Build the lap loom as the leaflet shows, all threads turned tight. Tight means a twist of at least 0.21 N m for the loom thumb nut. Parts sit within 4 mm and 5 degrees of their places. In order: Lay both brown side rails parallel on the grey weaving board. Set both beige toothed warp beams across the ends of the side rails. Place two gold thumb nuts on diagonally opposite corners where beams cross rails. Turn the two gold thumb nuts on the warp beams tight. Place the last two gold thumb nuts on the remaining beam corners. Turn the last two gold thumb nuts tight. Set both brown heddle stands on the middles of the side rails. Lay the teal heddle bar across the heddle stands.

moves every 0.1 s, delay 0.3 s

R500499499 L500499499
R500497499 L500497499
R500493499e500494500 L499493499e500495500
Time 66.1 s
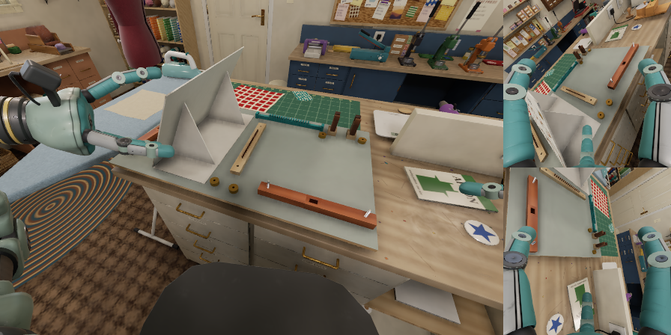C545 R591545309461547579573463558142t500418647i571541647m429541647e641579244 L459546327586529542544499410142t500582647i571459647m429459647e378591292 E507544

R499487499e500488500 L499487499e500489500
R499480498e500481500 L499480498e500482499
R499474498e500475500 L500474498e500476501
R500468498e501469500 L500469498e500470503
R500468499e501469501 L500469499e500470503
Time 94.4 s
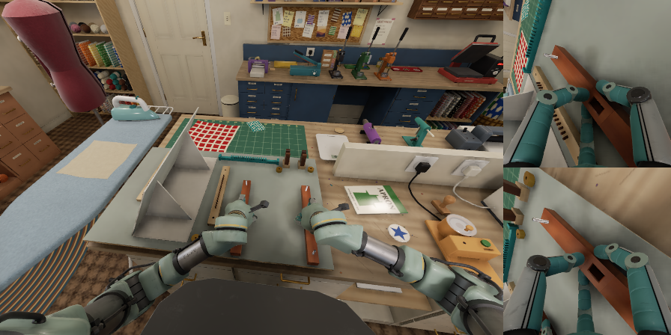C545 R550653350507576564492565424022t500487642i522507646m479506646e607613276 L492651356508566575582538457020t500523647i504497640m478487647e424631287 E507544

Li499500499
hold
hold
R500500500i488497496m511498496 Lt500491497m510510495
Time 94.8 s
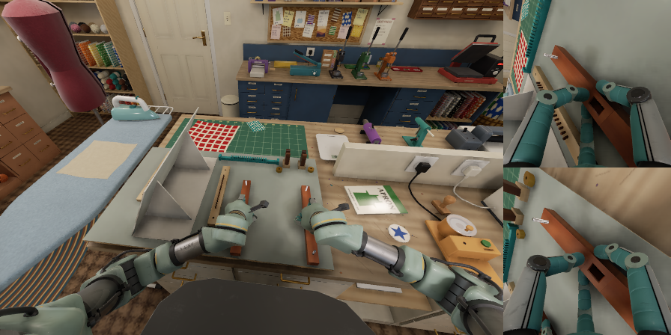C545 R550653349507576564492565424022t500487642i522507646m479506646e607613276 L492652356508566574582538457019t500523647i504497639m478487647e423629290 E507544

Ri498500499m502500499 Lt500498499i500500501m502502499
Rt500499500i501501500m499501500 Lt500501500i502499501m499500500e504503496
Rt500497500i502502500m498502500 Lt500502500i503499501m498499500
Rt500496500i503502500m497502500 Lt500503500i504498501m497499500
R500499499t500491502i505504500m495504500 Lt500506499i510495502m495498499
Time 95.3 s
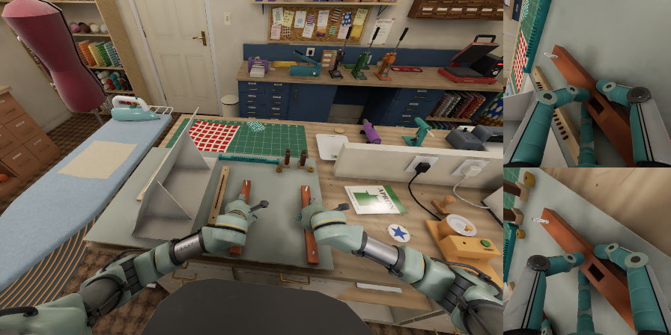C545 R551653350507576564492565424024t500487642i523507646m478506646e607613276 L492652356508566574582538457021t500524648i504497639m477486647e423629289 E507544

Rt500479503i509509500m490509500 Lt500513499i520488505m488494499
Rt500478504i507509501m492509501 Lt500510499i521488505m491496499
Rt500486503i506507501m495508501 Li517490505m495498500
Ri504507501m497506501 Li510494502
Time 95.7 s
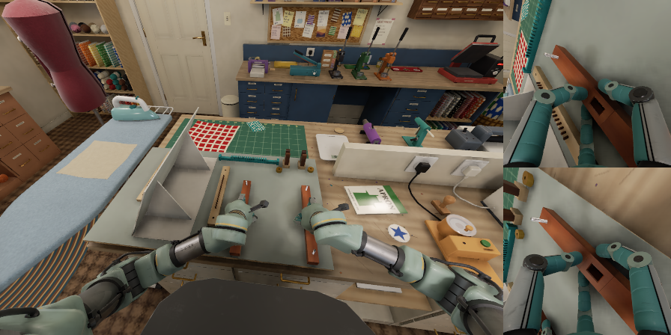C545 R551653350507577564492564424033t500481643i526510646m474509646e607613276 L492652356508566574582538457031t500529647i510494641m474484647e423630288 E507544

Ri504508501m497507501 Lt500502500i506497501
Ri505508501m496508501
Ri505509501m496508501 Lt500502501
Rm496508501 Lm500501500e503502498
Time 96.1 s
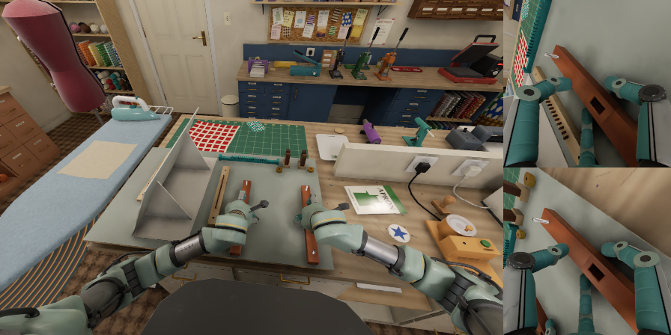C545 R551653350507576564492565424053t500463647i530514646m470514646e607613277 L492651356508566574582537457056t500536646i529483646m468481647e424630288 E507544

Ri505509501m496508501 Lt500503501
Ri506509501m495508501 Le505506494
Rm495508501
R499502497i506509502m495508501 Le507507492
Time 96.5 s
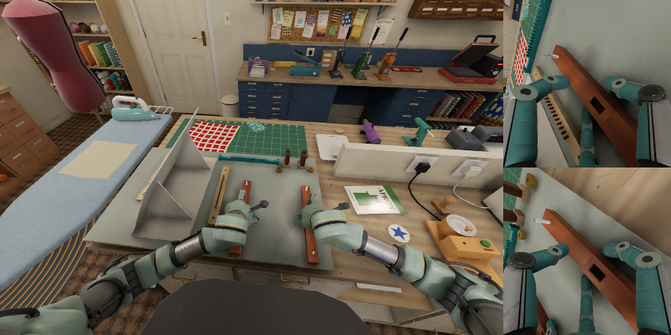C545 R551652350507576565491565424055t500463647i531517646m469516646e607613277 L492651356509566574582537457057t500536647i532482646m468481647e424631287 E507544

R499499497m495508501 L500496499
R499492497m495509501 L500489499
R499483497 L500478499t500503501
R500471498 L500465498500500499500t500500499
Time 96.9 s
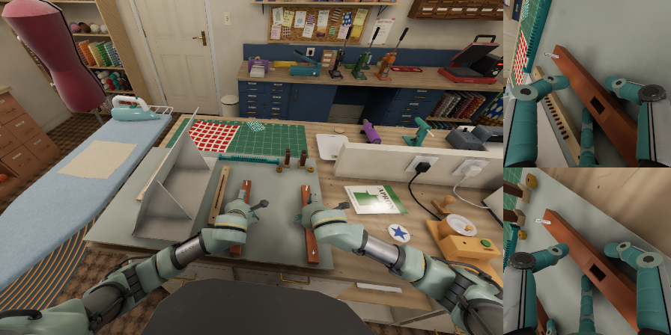C545 R551652350507576565492565424057t500463647i532518646m469518646e607613277 L492651356509566574582537457057t500536647i532482646m468482647e426633285 E507544

R499462499i499498500m501497500 L502458497500500496500t500499500
R499459499i497494499m503494500 L504456496501501489500e507498507
R499463499i496494499m503494500 L505463497503502484500t500499500e493495505
R499469500i497496499m502496500 L502474500506503481500
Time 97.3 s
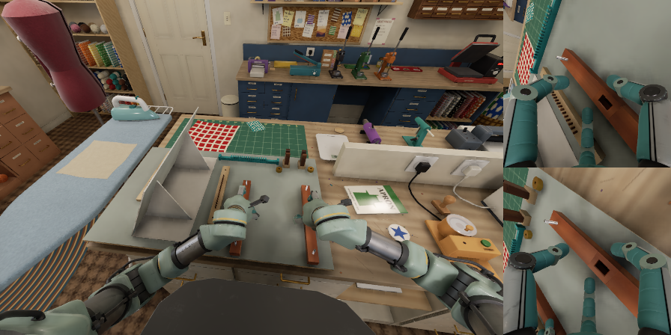C545 R551644349507576564491564424067t500463647i536525648m465525647e607610279 L492641356510566574583536457059t500538647i532482646m468482647e430633285 E507544

R499478499 L496481503507505482500
L486477507507507483500
R499495499 L478465510505508486500e450476509
L473454512501509490500e452467521
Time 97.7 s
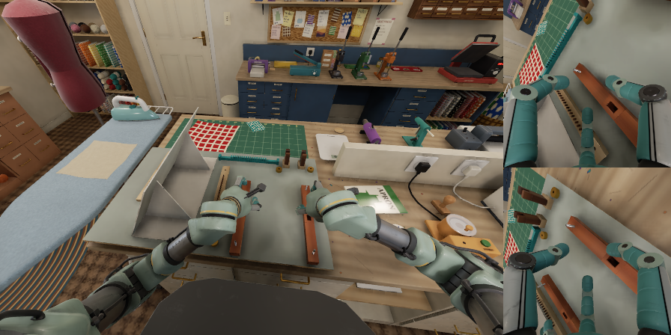C545 R550633350507576564492564424059t500463647i533519647m467519647e607606283 L494631356525559577587521455058t500537647i532482646m468482647e424632285 E507544

L472447514498508494500e458458530
L472445515495508497500
Ri500499500 L473444515494508499500m500499500
L474443514494508499500
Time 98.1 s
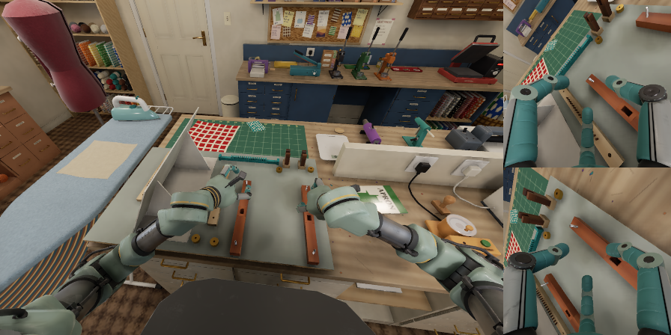C545 R551632350507577564492564424059t500463647i532519647m467519647e608606284 L486617360541552575584510447058t500537647i532482646m468482647e407621291 E507544

L475442512494507499500
L477441510494507497500
L479441507495506495500e477447516
L480441505495505492500
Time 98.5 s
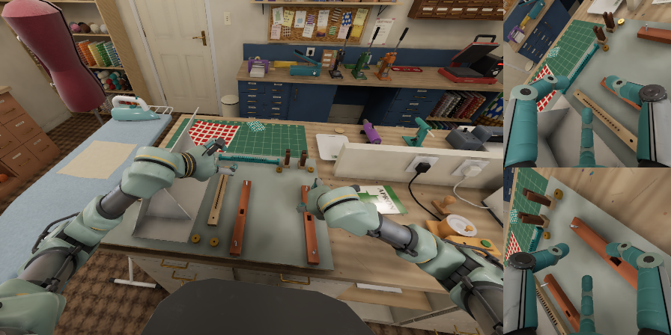C545 R551632350507577564492564424058t500463647i533519647m467519647e608606284 L477597366548557567579505439058t500537647i532482646m468481647e395603301 E507544

L482444502496504490500
L484449499498504489500
L486458497499503489500
L489468496499502491500
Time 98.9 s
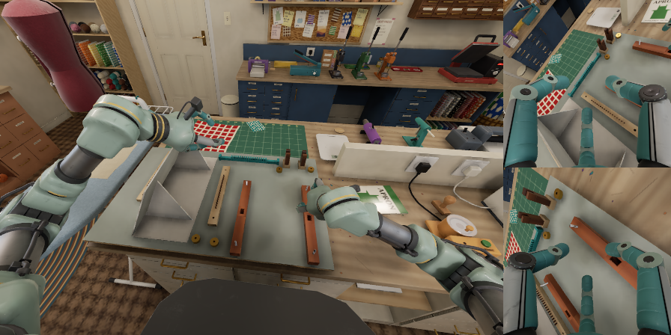C545 R551632349507577564492564424058t500463647i533518647m467519647e608606284 L469577368557556560575494434058t500537647i532482646m468481647e387585305 E507544

L492479497499501493500
L497488497
hold
hold
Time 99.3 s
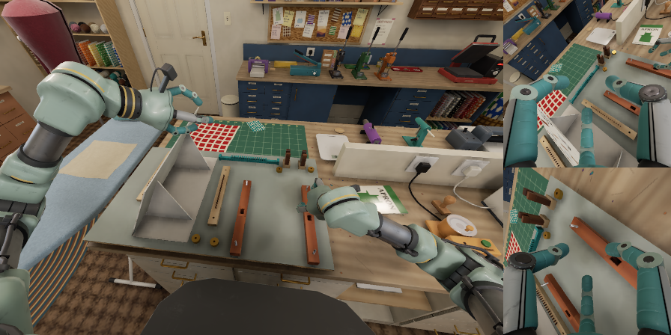C545 R551632350507576564492564424058t500463647i533518647m467519647e608606284 L465564367565550558572485432058t500537647i532482646m468481647e383579304 E507544

L501499499
hold
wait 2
L501499498
L502499498
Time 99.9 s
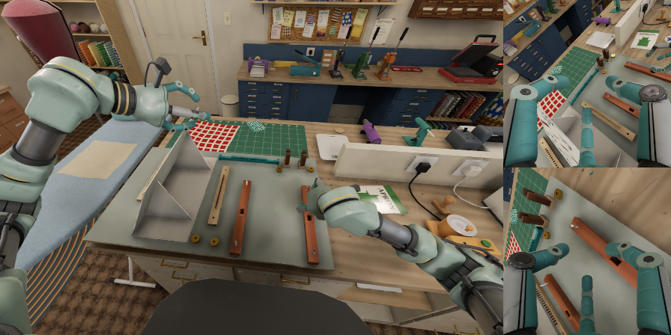C545 R551632350507576564492564424058t500463647i533518647m467519647e608606284 L465563367565549557572484432058t500537647i532482646m468481647e382579303 E507544

hold
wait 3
B500503499
B499510496
B497520492
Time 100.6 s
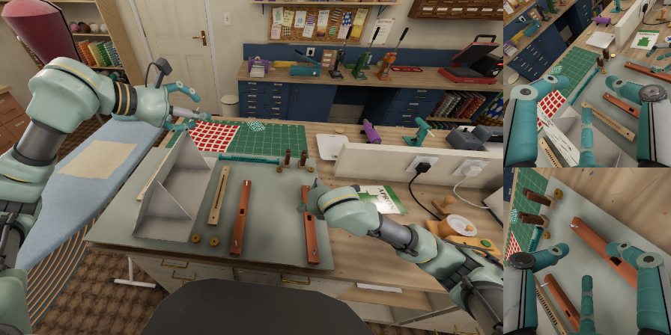C545 R551632350507577564492564424058t500463647i533518647m467519647e608606284 L465563367565549557572484432058t500537647i532482646m468481647e382579303 E507544

B496529489
B495537486
B495545484
B494551481
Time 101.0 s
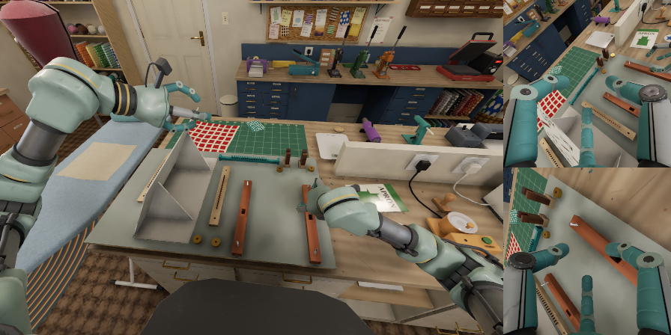C545 R550632349507577564491564424058t500463647i533518647m467519647e606606284 L465563367565550557572484432058t500537647i532482646m468481647e380579303 E506544

B494557479
B493561477
B493565475
B492566474
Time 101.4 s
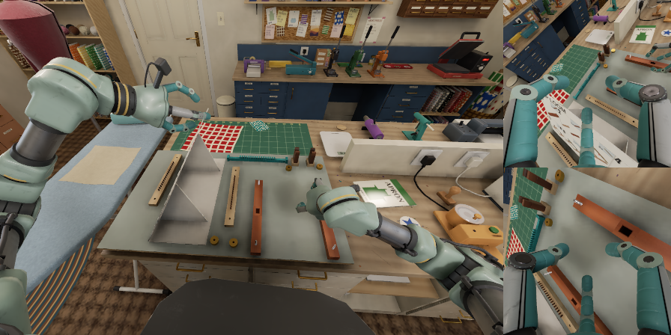C545 R550632350507576564492564424058t500463647i533518647m467519647e610606285 L465563367565549557572484432058t500537647i532482646m468481647e385579303 E507544

B492567474
B492567475
B493565476
B493562477
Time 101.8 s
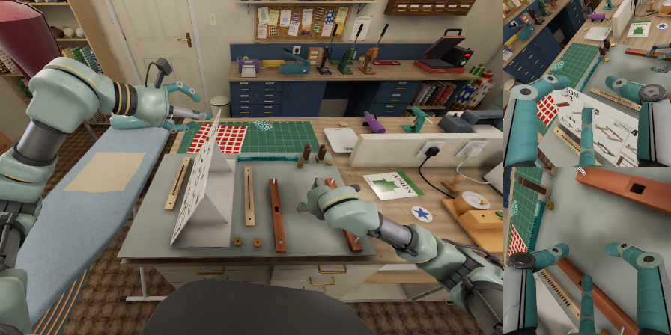C545 R551632350507576564492564424058t500463647i533518647m467519647e608606284 L465563367565549557572484432058t500537647i532482646m468481647e383579304 E507544

B494557478
B494552480
B495545483
B495538486
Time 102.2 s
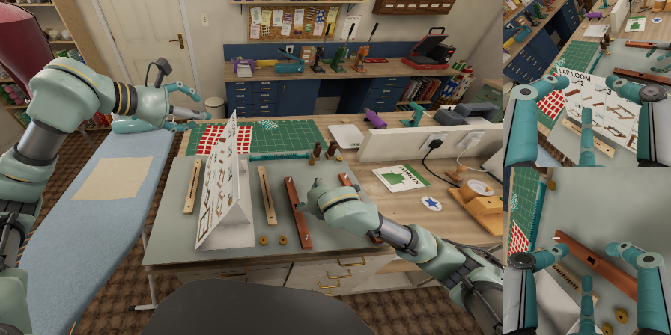C545 R551632350507577564492564424058t500463647i533518647m467519647e609606284 L466563367565549557572484432058t500537647i532482646m468481647e384579304 E507544

B496530489
B497521492
B499512495
hold
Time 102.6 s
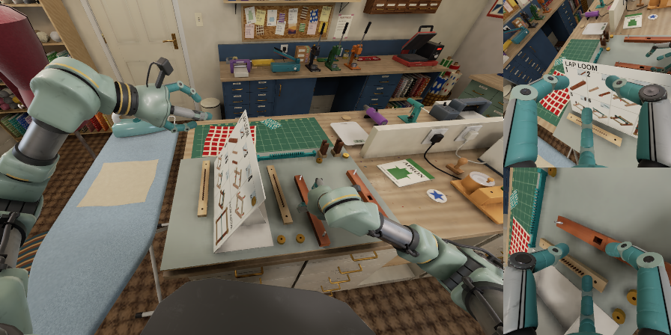C545 R552632350507576564492564424058t500463647i533518647m467519647e610606283 L466563367565549557572484432058t500537647i532482646m468481647e384579304 E507544

hold
hold
hold
hold
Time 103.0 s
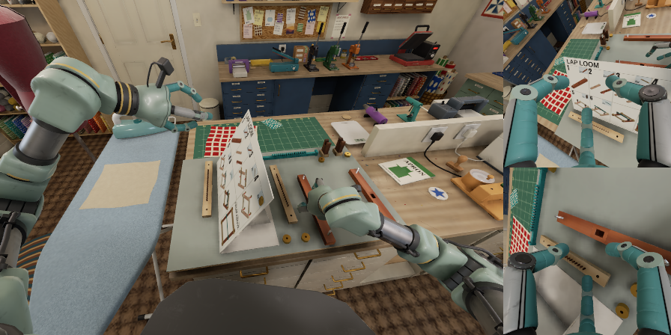C545 R551632350507577564492564424058t500463647i533518647m467519647e609606283 L466563367565549557572484432058t500537647i532482646m468481647e384579304 E507544

hold
hold
hold
hold
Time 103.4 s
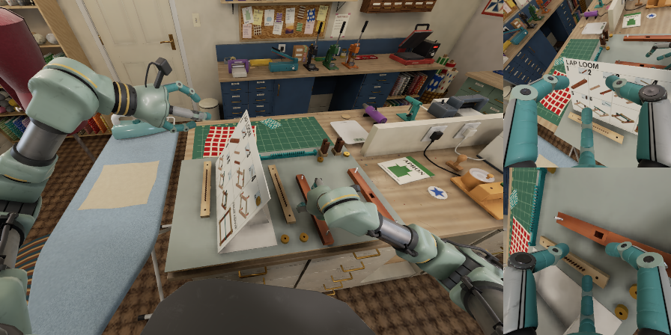C545 R551632350507576564492564424058t500463647i533518647m467519647e608606284 L465563367565549557572484432058t500537647i532482646m468481647e382579303 E507544

hold
hold
hold
R498499503498501501500 L499506500499500503500t500495500i496502501m505503500
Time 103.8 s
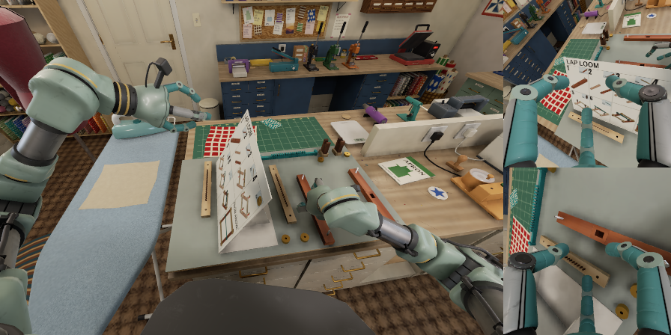C545 R551632350507577564492564424058t500463647i533518647m467519647e608606284 L465563367565549557572484432058t500537647i532482646m468481647e382579303 E507544

R495500508494502502500 L498515503497501505500
R491501514491503503500 L497526506494502509500t500495500i496502500
R488502519488503504500 L497533509493503512500t500496499i495503499m505503499
R485503523485504504500 L496541510491503515500t500499500i499501500m501501500
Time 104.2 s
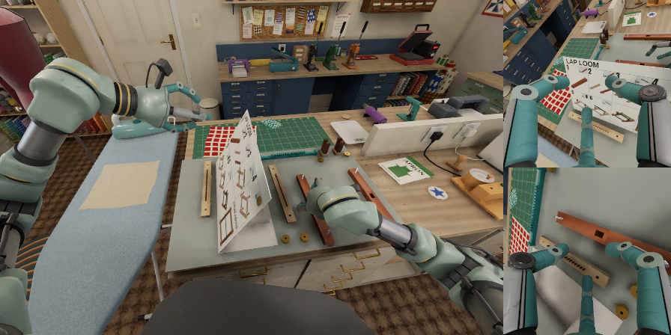C545 R550632351507578562490562422058t500463647i533518647m467519647e607605285 L465566368564552557572485432052t500534647i530483647m471483647e383579304 E507544

R484503526482505505500 L496547511490503516500e514504512
R482503528481506505500 L495551512489504517500
R482504528481506505500 L495552512489505518500
R482504529481506505500 L495551512488505518500
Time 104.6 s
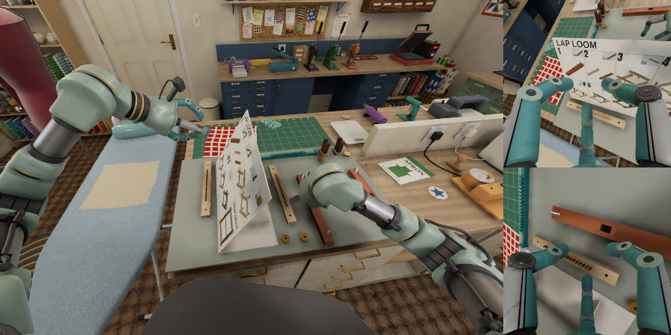C545 R545634358506588547484547413058t500463647i533518647m467519647e599601295 L463580371556567548572489431046t500532646i527485647m474485647e385579306 E507544

R483504528481506504500 L495551512488505517500
R483503528482507504500 L496551512488505517500e526507518
R483504527482507503500 L496552512488505517500e529509518
R485508524485506503500 L496552512488505517500e533510519
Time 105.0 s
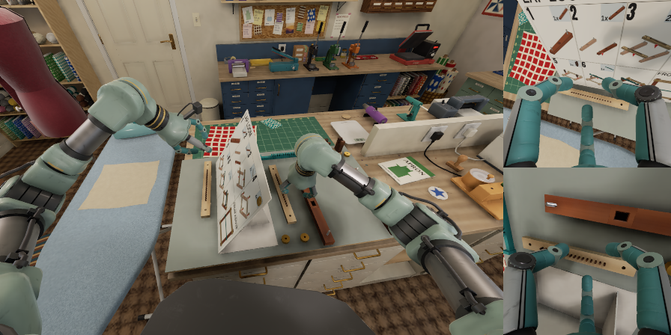C545 R538636369502598521473521406058t500463647i533518647m467519647e586595306 L460602376541586532568494427047t500532647i527485647m473485647e391580310 E507544

R488513519487505502500 L495552513488505516500
R494517510492503501500 L495551513487505516500
R498517503 L496550512488505515500
R501511499 L498545509490505513500
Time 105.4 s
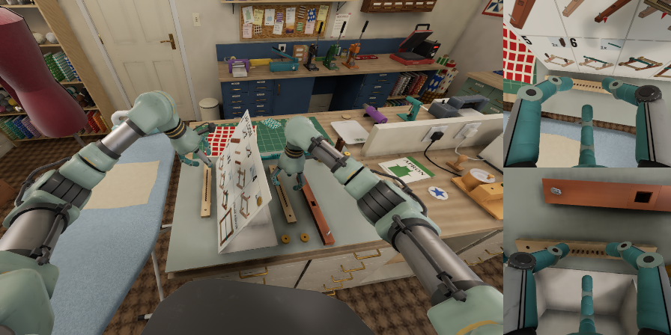C545 R532639377500600503467503406058t500463647i533518647m467519647e569588314 L458619380526595518565496424047t500532647i527485647m473485647e401583316 E507544

L499541505492504510500
L499532502
L499524500498501503500
L499513499
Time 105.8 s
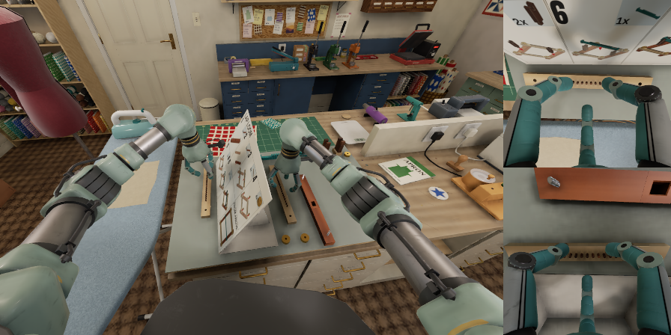C545 R531644378500600500466500406058t500463647i533518647m467519647e564588315 L457637383511599503561495421047t500532647i527485647m473485647e413586321 E507544

hold
hold
hold
hold
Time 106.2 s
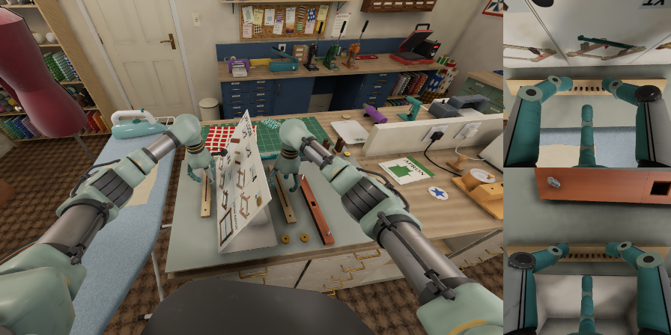C545 R531644378500600500466500406058t500463647i533518647m467519647e564588315 L456644384509600501560495420047t500532647i527485647m473485647e416588322 E507544

hold
R502498497
L501497498
R502498497
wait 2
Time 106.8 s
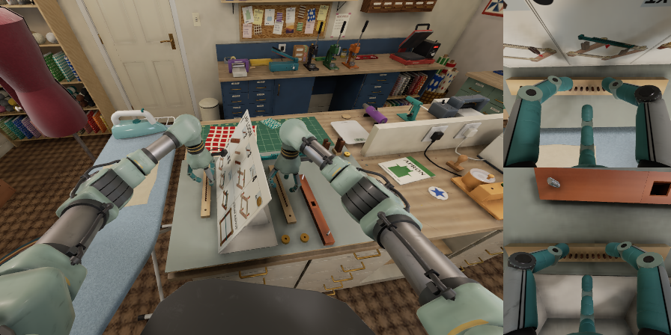C545 R532644378500600500466500406058t500463647i533518647m467519647e565588315 L456644384509600501560496420047t500532647i527485647m473485647e416588322 E507544

hold
R501505498 L501505499t500505500i505497500m495497500
R500512498 L501512499
R500517498 L502518498
R500518498 L502518498
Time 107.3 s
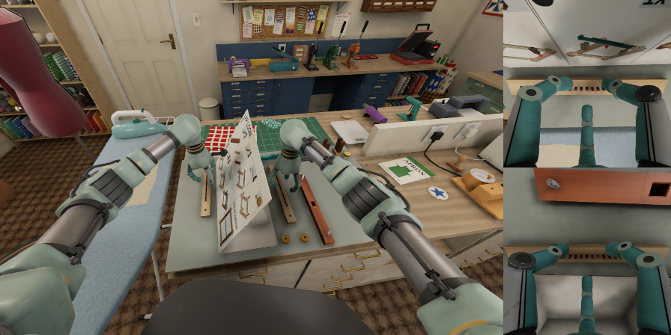C545 R532645378500600500466500406058t500463647i533518647m467519647e565588315 L456644384509600501560496420048t500532647i528484647m473484647e416588322 E507544

R501516498 L501517498
R501514497 L501514498
R501508497 L500509498
hold
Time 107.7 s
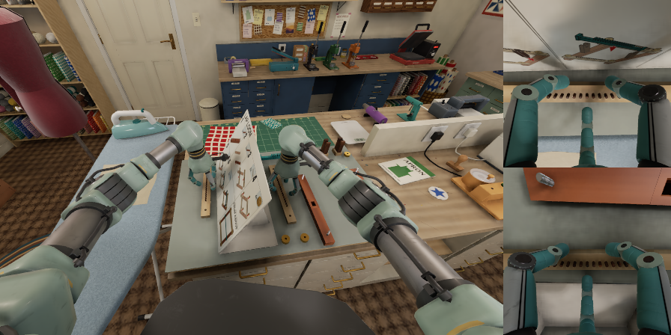C545 R532651378500600500466500406058t500463647i533518647m467519647e562590314 L456651384509600501560495420057t500537647i532482647m468482647e418592321 E507544

hold
L501498498m499499500
hold
Rt500504500i496498500m504497500 Lt500496500i496502500m503502500
Rt500505500m505497500 Lt500495500i495503500m504502500
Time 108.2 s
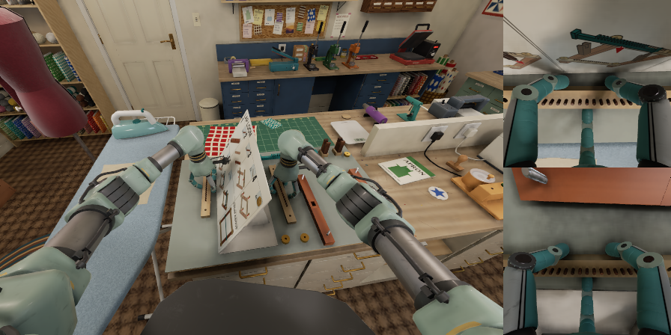C545 R532654378500600500466500406058t500463647i533518647m467519647e562591314 L456653384509600501560496420057t500537647i532482647m468482646e418593320 E507544

Rt500505500i496498500 Lt500495500i495503500
Rt500505500i496498500m505497500 Lt500495500i495503500m504502500
Rt500505500i496498500m505497500 Lt500495500i495503500m504502500
Rt500505500i496498500m505497500 Lt500495500i495503500m504502500
Rt500505500i496498500m501500499 Lt500495500i495503500m499500500
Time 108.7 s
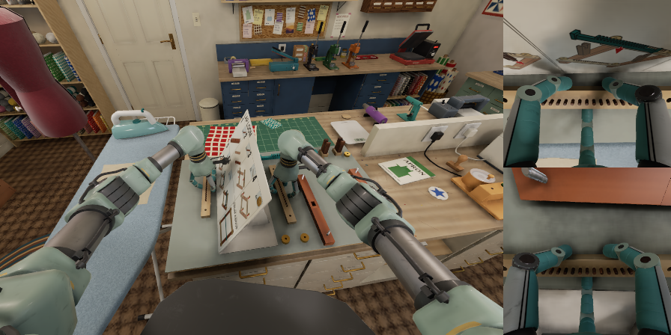C545 R532654378500600500466500406048t500469647i528516647m472516647e562591314 L456653384509600501560496420047t500531647i527485647m472484647e418593320 E507544

Rt500506500i496498500 Lt500494500i494503500m499500500
Rt500506500i496497500 Lt500499500i494503500
Rt500506499i496497500 Li494503499
Rt500501500i495497500m501499500 Li493503499
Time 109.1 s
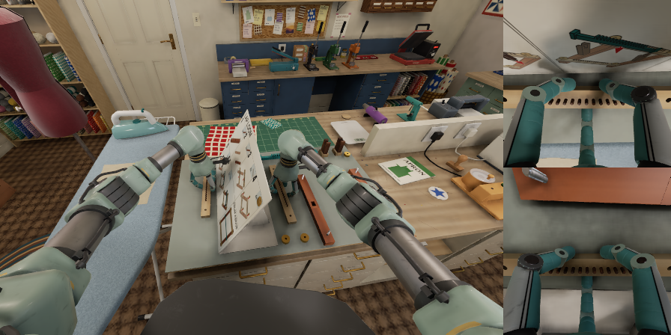C545 R532654378500600500466500406042t500474647i524514647m472516647e562591314 L456653384509600501560496420041t500526647i523488647m472484647e418593320 E507544

Ri495498500 Li493503499
Ri495498500
Rt500500499i494498499 Lt500501500i493503499
Ri494497499m501499499 Lt500497499i495501498m504501499
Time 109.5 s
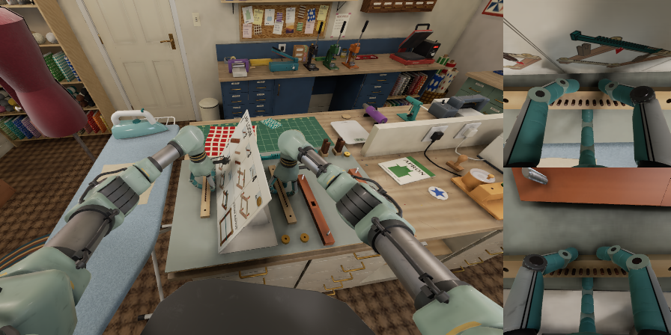C545 R532654378500600500466500406038t500476647i520511647m471517647e562591314 L456653384509600501560496420038t500527647i519491648m470484647e418593320 E507544

Ri494497499 Lt500493498i491503496m509504498
Ri494497499 Lt500492497i490504494m511505496
Ri494498499 Lm511505497
Rt500502499i496499498m504499499
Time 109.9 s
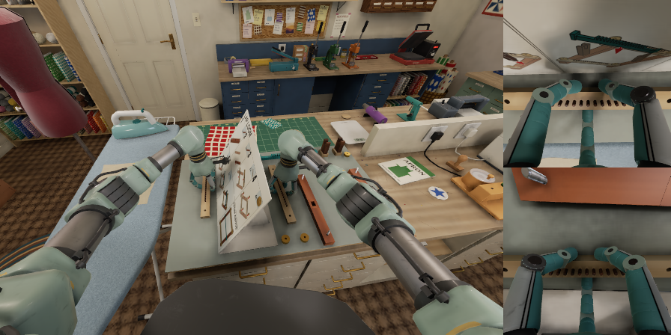C545 R532654378500600500466500406036t500476646i517509647m470517647e562591314 L456653384509600501560496420035t500524646i516493647m470484647e418593320 E507544

Rt500505498i492497496m509496497 Li492501497
Rt500506498i490496495m511495497
Ri491497496
R501497498 L501497498
